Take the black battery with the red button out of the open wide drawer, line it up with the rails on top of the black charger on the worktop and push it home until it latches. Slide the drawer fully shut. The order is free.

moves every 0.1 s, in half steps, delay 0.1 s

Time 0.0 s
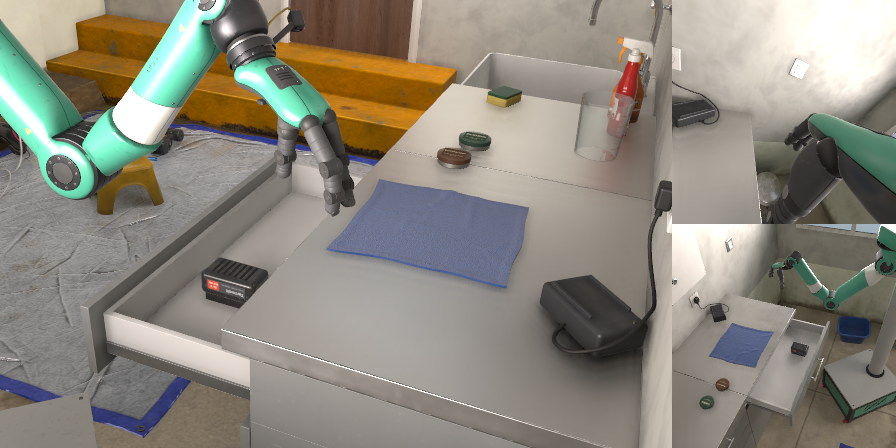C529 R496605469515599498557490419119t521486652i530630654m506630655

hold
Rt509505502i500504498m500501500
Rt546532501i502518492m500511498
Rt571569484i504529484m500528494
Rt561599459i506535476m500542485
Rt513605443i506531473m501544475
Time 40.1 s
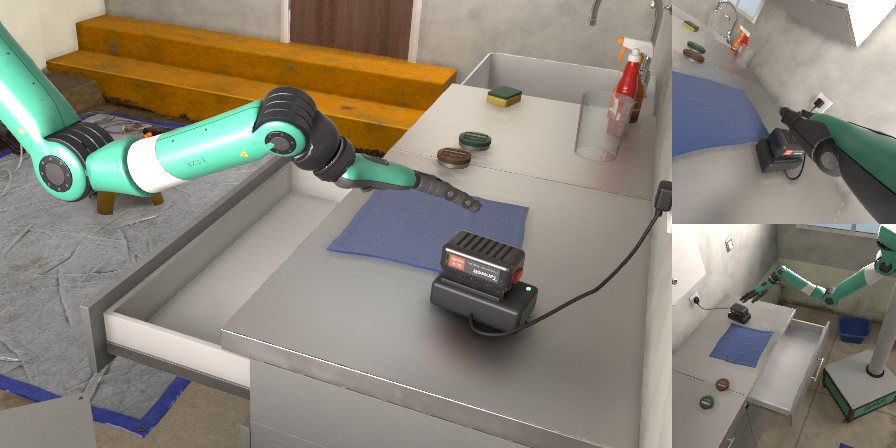C529 R527637487522597500592479532035t574627592i538677619m506690626

R506534499t498501500
R508552498t499500500
R508556498t501500499
R504548499t500500499
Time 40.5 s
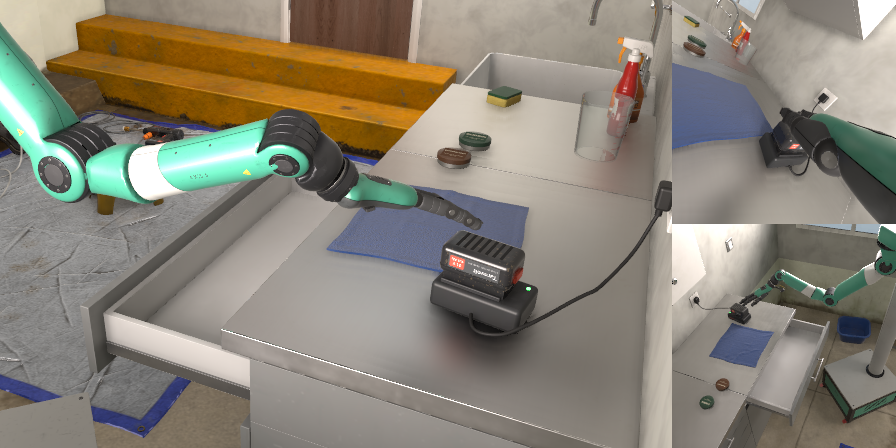C529 R529647487522598500592479532035t573628592i538677619m506690626

R502536500t499500500
R500528502
R498524502
R498528500i500499502
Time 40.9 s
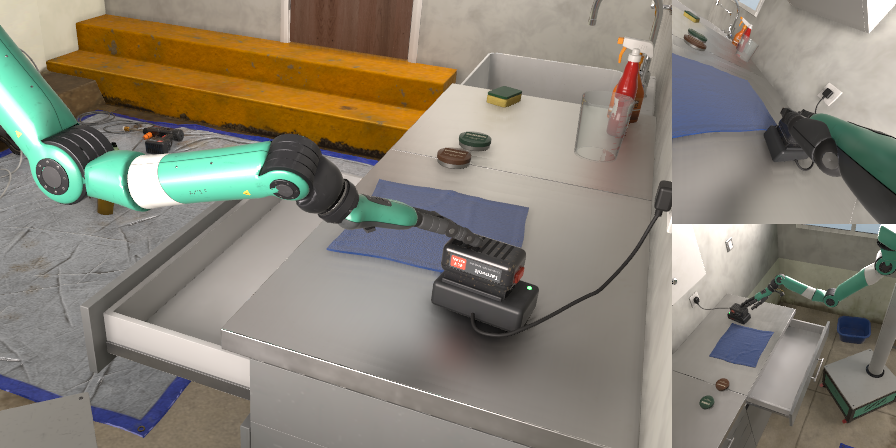C529 R529652487524597500592477532037t572628592i537679617m506692623

R498528500i500499502m500497504
hold
Ri500496506
Ri501495506m501492509
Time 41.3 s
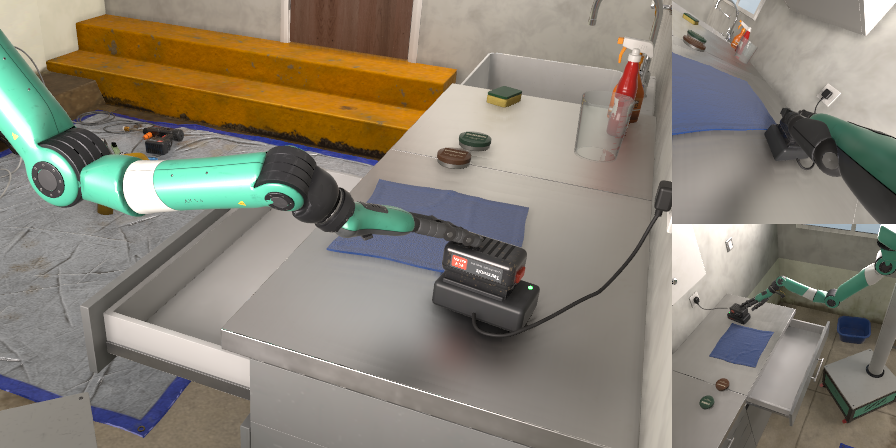C529 R530654487527596501591474532039t572628592i537681615m506694620

Rm501492509
R502514502496502511500m501491509
R511516504496506511500i501494507m501492509
R522518506498512511500i501493508
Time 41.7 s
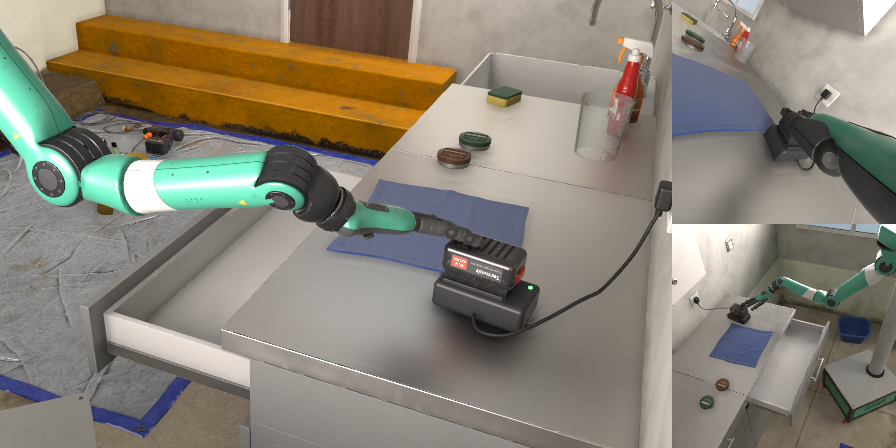C529 R531654487527596501592474530037t572628592i538680617m507692622

R532518508498516511500i500493508
R538516509496518511500m499492509
R538518509496520513500i499493508m498492509
R538518509496520513500i499493508m498491510
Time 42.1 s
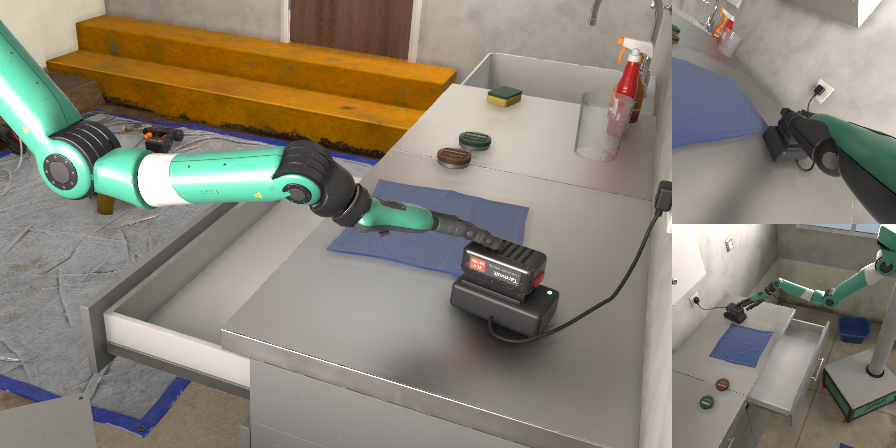C529 R539654489527596498595474518036t572628592i539678618m508691623

R538518509496520513500i499493508
R534520508496516513500m498491510
R525522505496514513500
R513522504498510513500
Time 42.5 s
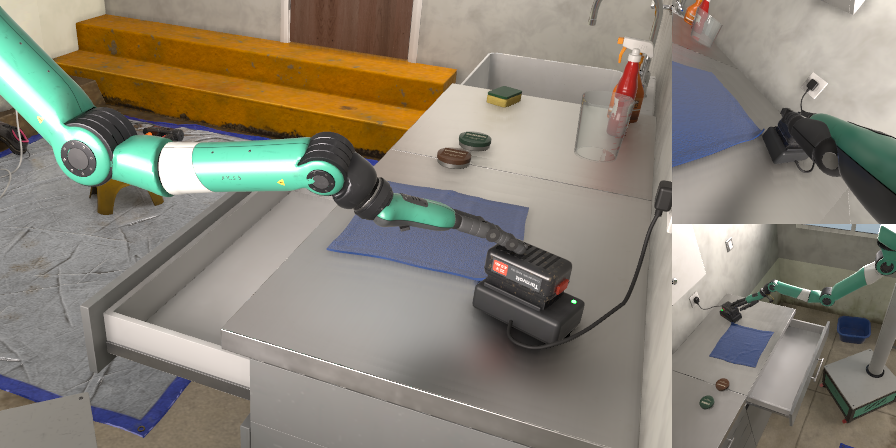C529 R547653490527596495596473507035t572628592i538677620m507690625

R503522504
R498522500m498492509
hold
R498522498
R502522500499504515500i500495505
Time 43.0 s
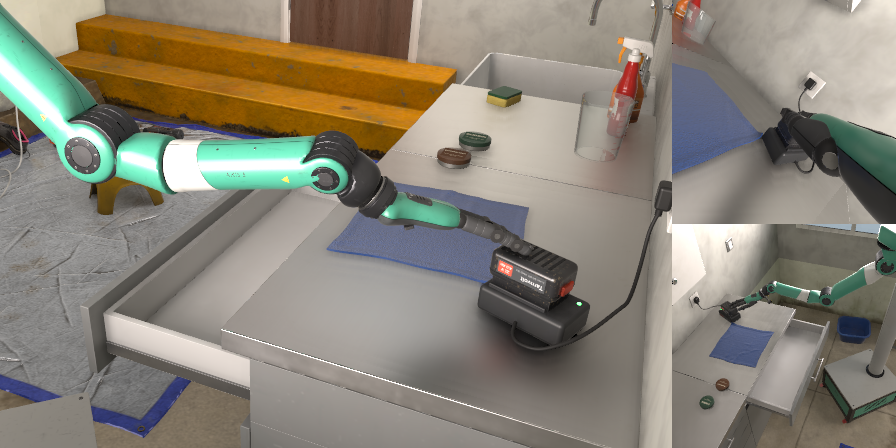C529 R548653491528596494596472506035t572628592i537676621m506689626

R513522502499508516500
R522522506499514516500m499493507
R528522509499516516500i500496504
R532522510501518514500
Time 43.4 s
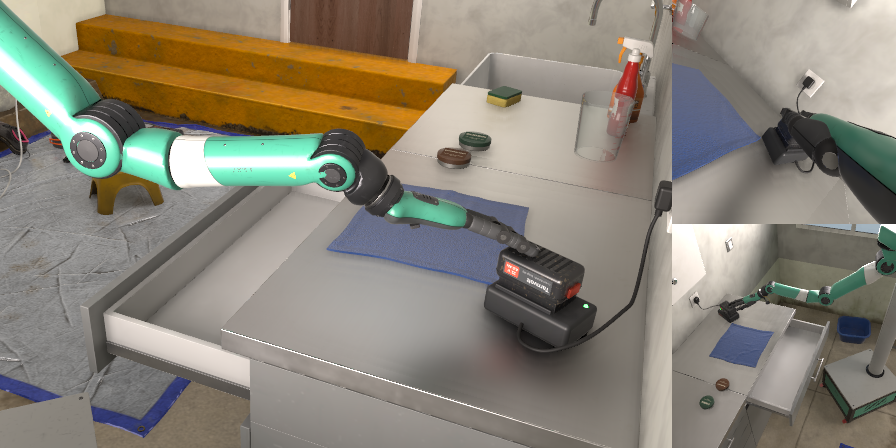C529 R552653492527596493596473500035t572628592i537676620m506689626

R534522510501520514500
R534522510501518514500
R534522508501518514500i501496505
R530522506501516516500
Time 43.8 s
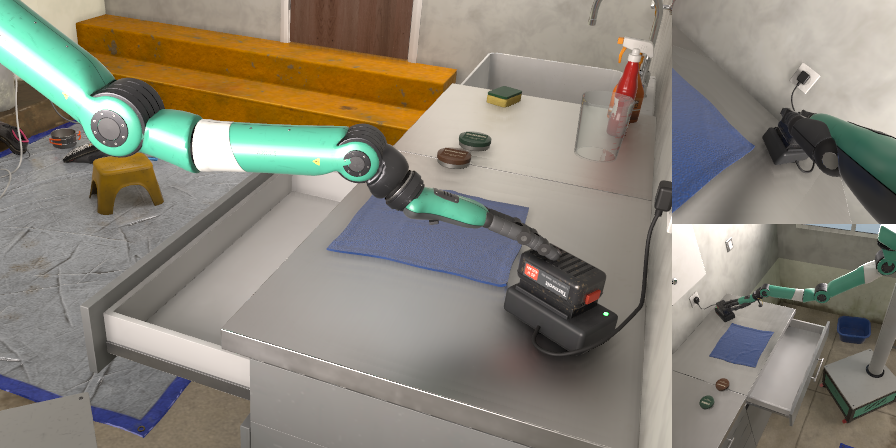C529 R561653493526596490595473487035t572628592i537677620m506690625

R522522508501514516500i501496505
R509520504
R494520503501504514500
Rm500491509
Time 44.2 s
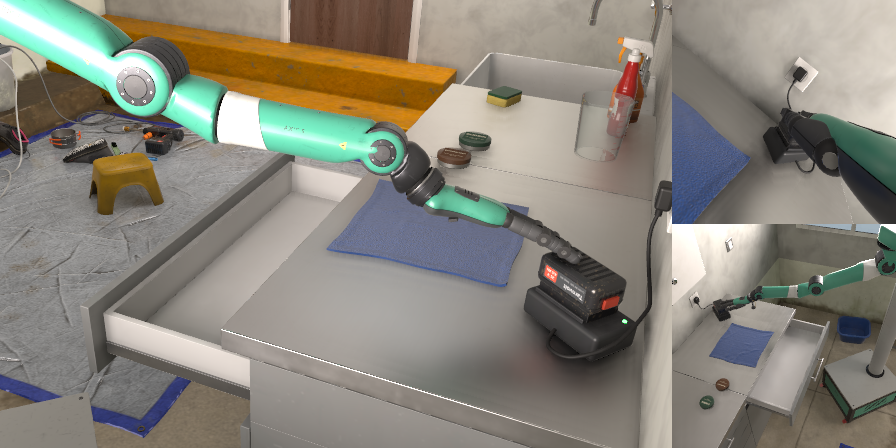C529 R568653494525596488594473480036t572628592i537678619m506690625

Ri501495505m500491509
hold
R484514501m500491510
R484504501
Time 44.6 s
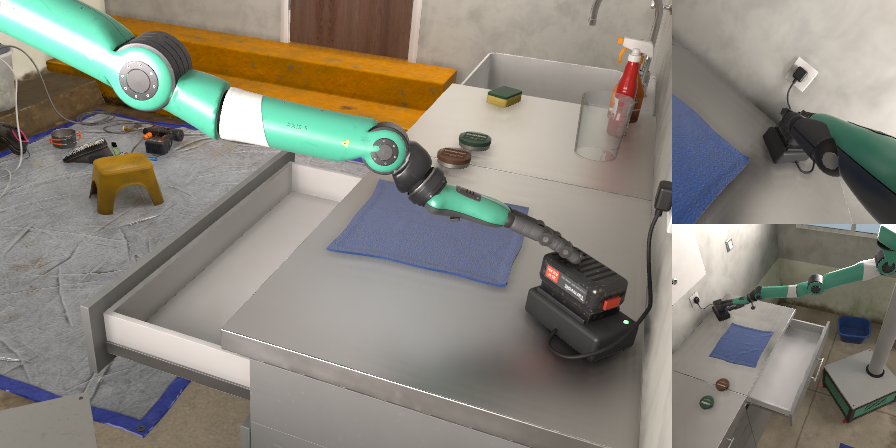C529 R568653494525596487594473480035t572628592i537677619m506690625

R484486501
R486462501i501496504
R482446501i501498502m500494506
R474438503i500503497m500501499
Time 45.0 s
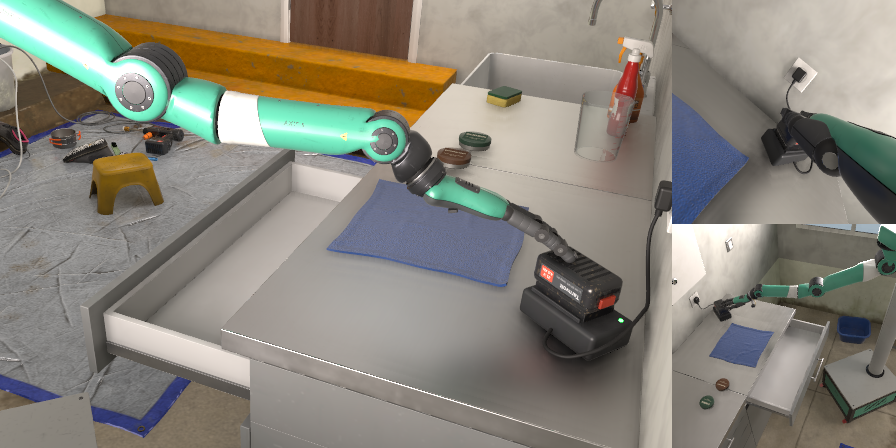C529 R565647495521597488595477479029t572628592i538673624m506682634

R472450503i499504496m500507493
R478464504i499504496m500507492
R488480502m500505494
R496492501
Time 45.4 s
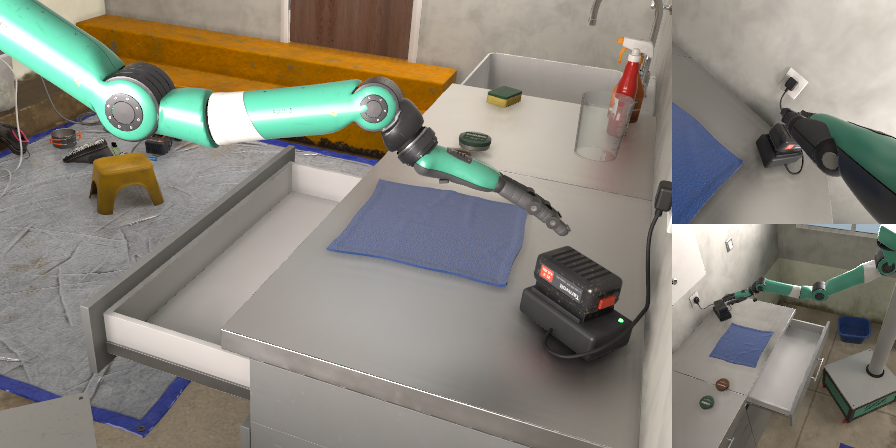C529 R560638496519597488595478479034t572628592i537677620m506688627

hold
hold
R486500513
R471502528500500502500
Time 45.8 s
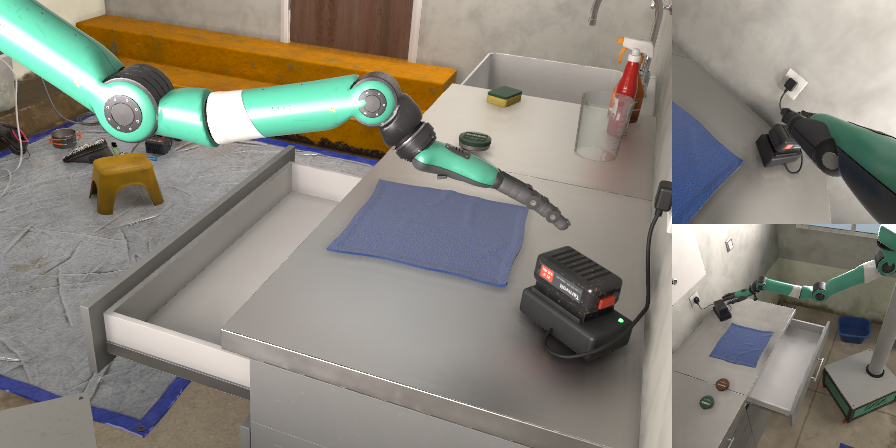C529 R559637496519598488596479479035t572628592i537677619m506689626

R452508548501500504500
R439510563
R429512575503500504500
R425512576503500506500
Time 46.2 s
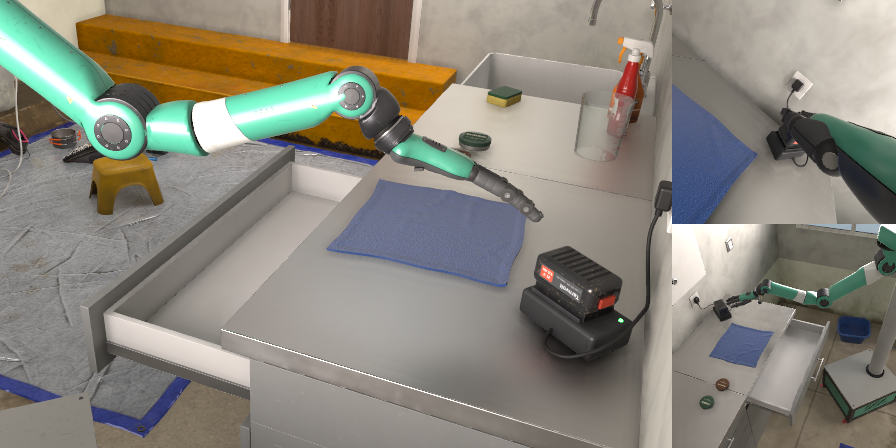C529 R548639508518598489596480479035t572628592i537677619m506689626

R423514578502500508500
R423514578502500508500
R425512578503500506500
R425512578503500506500
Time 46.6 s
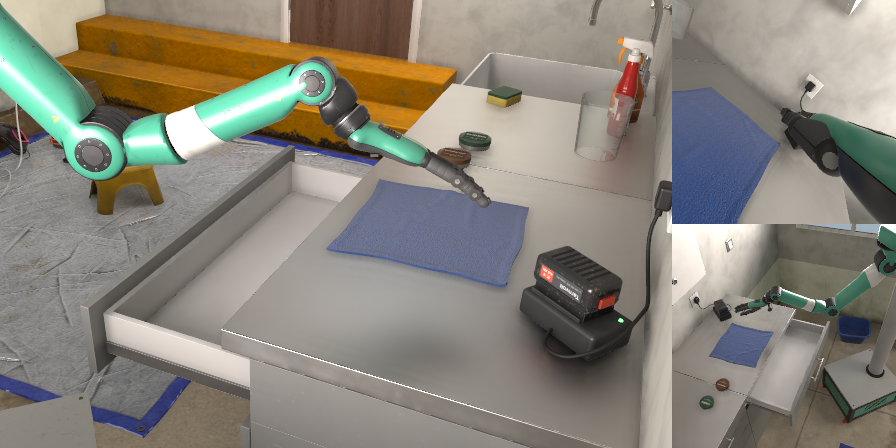C529 R531642525515598491596483479035t572628592i537677619m506689626

R425512578502502508500
R423512578502500508500
R423512578503500507500
R423512578503500507500
